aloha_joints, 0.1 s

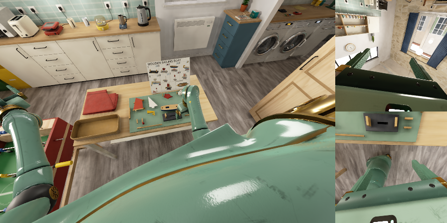R joints 8 -6 18 94 129 124 119, 366 -303 255, 0 0 -100, 0 -100 0, 110. L joints 28 14 3 70 97 28 68, 648 478 543, 84 53 13, -55 83 12, 110. Torso joints 647. Base. Camera 75 -31 891, 48 -24 -84, -44 -90 0
[0.493, 0.250, 0.061, 1.230, 1.701, 0.492, 1.195, 1.00, 0.134, -0.107, 0.307, 1.646, 2.247, 2.160, 2.072, 1.00, 0.647, 0.000, 0.000, 0.000]

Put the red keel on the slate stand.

[0.500, 0.297, 0.021, 1.244, 1.540, 0.162, 1.196, 1.00, 0.135, -0.106, 0.306, 1.648, 2.245, 2.165, 2.070, 1.00, 0.646, 0.000, 0.000, 0.000]
